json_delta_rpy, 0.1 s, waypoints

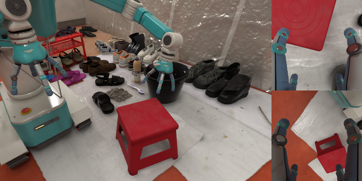R 418 15 475, 0 0 -100, 0 100 0, 126, tips 0 -73 123, 72 0 123, 0 72 123, -72 0 123. L 497 474 300, -5 -27 -96, -76 -61 22, 126, tips 0 73 123, 73 0 123, 0 -73 123, -73 0 123. Camera 942 -55 740, -63 54 -56, 66 75 -2

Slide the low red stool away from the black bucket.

{"right": {"position": {"x": 0.2, "y": 0.0, "z": 0.9}, "rotation": {"roll": -0.2, "pitch": -0.2, "yaw": 0.0}}, "left": {"position": {"x": 25.0, "y": -22.3, "z": -2.3}, "rotation": {"roll": -0.8, "pitch": -0.7, "yaw": -8.3}}}
